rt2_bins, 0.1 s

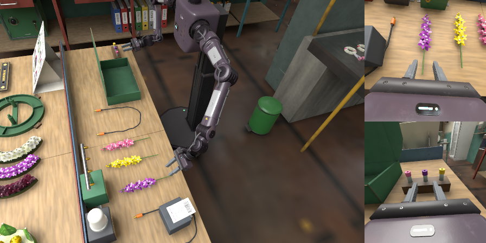R 423 -380 59, 98 1 -17, 1 -100 0, 40. L 426 733 76, 67 0 -74, 1 -100 0, 40. Base. Camera 680 1289 1187, -29 -57 -76, -93 35 9

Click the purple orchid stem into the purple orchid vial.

0 128 128 128 128 128 128 162 128 128 128 128 128 128 162 128 128 128
